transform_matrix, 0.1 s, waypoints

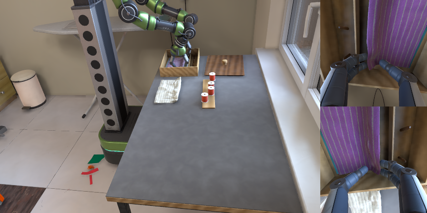R 414 -98 41, 5 0 -100, 100 2 5, 26, tips 0 -22 145, 12 21 147, -12 21 146. L 412 111 41, 5 1 -100, -100 -2 -5, 26, tips 0 22 145, 12 -21 147, -12 -21 146. Base. Camera 625 -1522 729, -21 81 -55, 98 18 -11
right matrix: -0.023 0.998 0.050 0.414 1.000 0.023 0.001 -0.098 0.000 0.050 -0.999 0.041; gripper: 0.026; thumb: 0.000 -0.022 0.145; index: 0.012 0.021 0.147; middle: -0.012 0.021 0.146
left matrix: 0.019 -0.999 0.051 0.412 -1.000 -0.018 0.008 0.111 -0.007 -0.051 -0.999 0.041; gripper: 0.026; thumb: 0.000 0.022 0.145; index: 0.012 -0.021 0.147; middle: -0.012 -0.021 0.146
base: 0.000 0.000 0.000

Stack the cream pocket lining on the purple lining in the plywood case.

right matrix: -0.022 0.998 0.058 0.416 1.000 0.022 0.005 -0.097 0.003 0.058 -0.998 0.063; middle: -0.012 0.020 0.147
left matrix: 0.019 -0.998 0.056 0.414 -1.000 -0.019 0.011 0.113 -0.010 -0.057 -0.998 0.063; index: 0.012 -0.022 0.147; middle: -0.012 -0.023 0.147
base: 0.000 0.000 0.001
